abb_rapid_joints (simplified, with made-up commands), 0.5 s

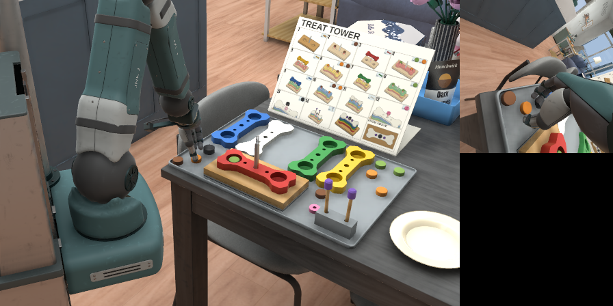R joints -51 20 138 -16 -20, 335 338 37, 19 -9 -98, 41 91 0, 38, tips 15 20 124, 23 73 125, 6 74 125. Torso joints 518. Base. Camera -29 -864 834, 30 79 -54, 94 -35 2
MoveAbsJ [-50.5,19.7,138.0,-16.2,-19.6], v10, fine, tool0;
g_MoveTo 38.3;
Set_thumb [15.0,20.2,124.4];
Set_index [23.5,73.4,125.2];
Set_middle [6.5,73.6,125.1];
Set_torso [517.9];
Set_base [0.0,0.0,0.0];

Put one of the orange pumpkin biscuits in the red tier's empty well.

MoveAbsJ [-50.6,22.0,137.9,-18.4,-19.5], v20, fine, tool0;
g_MoveTo 28.0;
Set_thumb [15.0,26.2,124.4];
Set_index [23.5,69.4,125.2];
Set_middle [6.5,68.6,125.1];
